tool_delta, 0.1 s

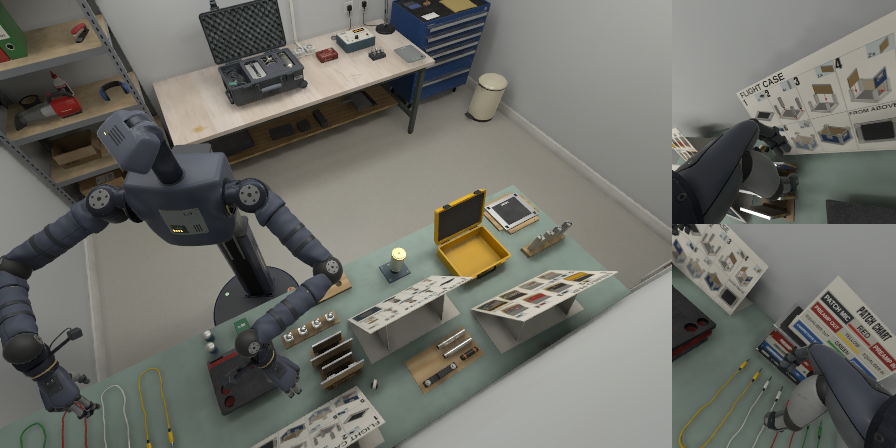R -720 1029 142, 0 100 0, 58 0 -82, 71, tips 15 4 125, 23 89 126, 7 90 126, -10 40 66, -21 39 59. L -183 1108 177, -2 100 1, -82 -2 57, 33, tips 15 -23 124, 23 -70 125, 6 -71 125, -10 -40 66, -21 -40 59. Base. Camera 2153, -2 82 57, 100 3 0

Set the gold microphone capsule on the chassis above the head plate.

R500500500500500500501t500500500m500500500r500500500l500500500 L470465521501501493491t501487497i500506499m500507498r500500498l500500499 B500500500
